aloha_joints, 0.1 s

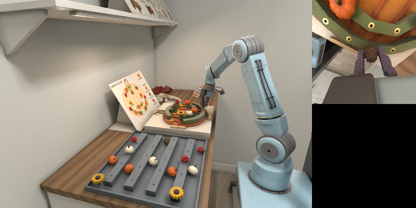R joints 32 20 -25 106 4 70 -131, 366 -331 954, 15 13 -98, 69 -73 0, 29. Torso joints 408. Base. Camera 291 802 1363, 30 -89 -34, -95 -31 -4
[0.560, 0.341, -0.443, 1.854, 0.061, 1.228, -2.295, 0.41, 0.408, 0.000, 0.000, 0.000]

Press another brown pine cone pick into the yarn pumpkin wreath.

[0.566, 0.356, -0.438, 1.873, 0.087, 1.191, -2.299, 0.00, 0.408, 0.000, 0.000, 0.000]
